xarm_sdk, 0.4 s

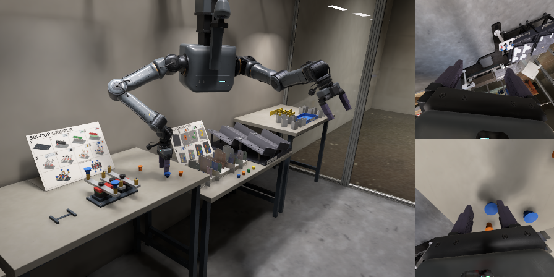R 228 -328 922, 0 0 -100, -98 -20 0, 54. L 807 307 1357, 43 37 -83, -9 93 36, 94. Base. Camera 1877 -743 1658, -88 36 -31, 36 93 5
right.set_servo_cartesian([228.1, -328.0, 922.2, -179.9, -0.1, -78.5])
right.set_gripper_position(491)
left.set_servo_cartesian([807.1, 307.4, 1357.5, 156.2, 25.5, 174.7])
left.set_gripper_position(850)
base.move(0.0, 0.0, 0.0)

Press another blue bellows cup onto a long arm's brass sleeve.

right.set_servo_cartesian([208.3, -304.9, 900.0, -180.0, -0.2, -74.7])
left.set_servo_cartesian([807.0, 307.4, 1357.3, 156.2, 25.5, 174.7])
base.move(-0.1, -0.1, 0.0)
